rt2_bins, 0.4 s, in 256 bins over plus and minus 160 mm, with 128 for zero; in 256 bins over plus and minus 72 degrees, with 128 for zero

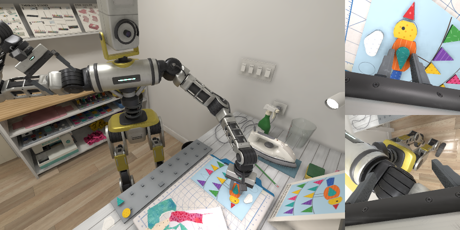R 127 -242 1264, -8 55 -83, 48 -71 -52, 110. L 487 386 796, 0 0 -100, -75 -67 0, 32. Base. Camera 832 -7 1489, -81 24 -54, 29 96 -2

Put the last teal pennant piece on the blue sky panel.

0 128 128 128 128 128 128 0 126 119 145 128 128 128 130 128 128 128
